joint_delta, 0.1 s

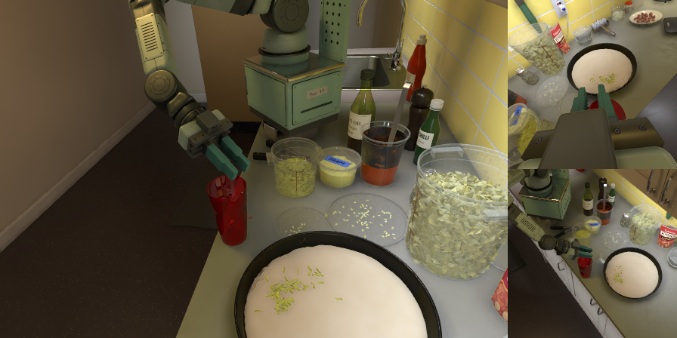R joints 10 67 51 102 37 27 -122, 383 367 1103, -24 84 -48, 97 26 -4, 22. Camera 590 837 1443, -38 -74 -56, -86 50 -8

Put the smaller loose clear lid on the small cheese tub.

R382379406531507443632500
